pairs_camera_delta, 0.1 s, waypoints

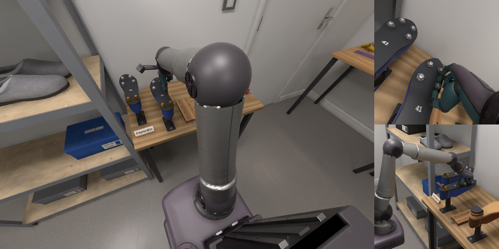R -119 -195 730, 1 62 78, -28 -75 60, 13, tips 18 27 106, 18 67 108, 6 44 65, -10 41 57, -22 41 52. Base. Camera 627, 0 -61 -79

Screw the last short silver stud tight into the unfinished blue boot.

position x=-2 y=-3 z=+1 rotation rx=+0.6 ry=-28.8 rz=-36.2 thumb thumb_x=+0 thumb_y=+0 thumb_z=+0 index index_x=+0 index_y=+1 index_z=+0 middle middle_x=+0 middle_y=+0 middle_z=+0 ring ring_x=+0 ring_y=+0 ring_z=+0 little little_x=+1 little_y=+0 little_z=+0 | base forward=+0 left=+0 turn_left=+0.0
